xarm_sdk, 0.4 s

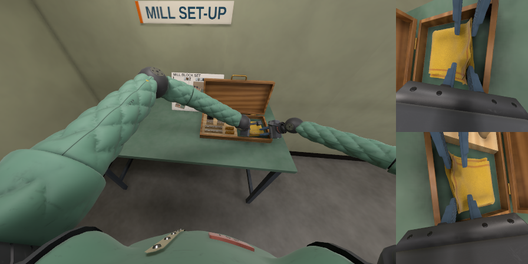R 784 -409 908, 45 44 -77, 85 4 52, 26. L 787 -317 907, 40 -48 -78, -84 13 -52, 26. Base. Head 3 47. Camera 145 -4 1585, 67 4 -74, 5 -100 -1
right.set_servo_cartesian([783.9, -408.8, 907.7, 146.1, -21.2, 106.1])
right.set_gripper_position(199)
left.set_servo_cartesian([786.8, -317.3, 906.7, -146.3, -20.8, -112.1])
left.set_gripper_position(199)
base.move(0.0, 0.0, 0.0)
head.move(3.1, 47.0)

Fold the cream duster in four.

right.set_servo_cartesian([777.7, -415.2, 918.5, 146.2, -21.1, 106.1])
left.set_servo_cartesian([775.2, -303.8, 928.3, -146.2, -20.9, -112.1])
base.move(0.0, 0.1, 0.0)
head.move(3.2, 46.9)
